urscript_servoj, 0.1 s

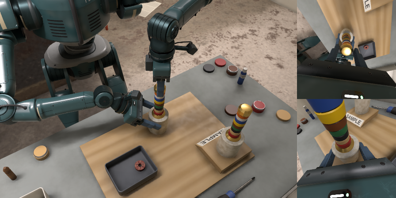R joints 59 15 -84 97 -141 36 -155, 448 167 70, 34 78 -53, 92 -40 1, 71. L joints 114 41 -103 102 -72 89 123, 451 173 228, 0 0 -100, 90 -43 0, 45. Torso joints 363. Base. Camera 932 -81 784, -60 27 -75, 40 92 0
servoj([1.0346, 0.2548, -1.4729, 1.7005, -2.4647, 0.6280, -2.7042]) # right
rq_move(89) # right
servoj([1.9891, 0.7182, -1.8029, 1.7787, -1.2608, 1.5566, 2.1487]) # left
rq_move(150) # left
set_torso([0.363])
set_base([0.000, 0.000, 0.0000])

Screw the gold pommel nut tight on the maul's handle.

servoj([1.0351, 0.2535, -1.4736, 1.6993, -2.4653, 0.6301, -2.7043]) # right
rq_move(112) # right
servoj([2.0185, 0.7116, -1.8441, 1.7794, -1.2421, 1.5326, 2.4553]) # left
rq_move(238) # left
set_base([0.000, 0.000, 0.0001])
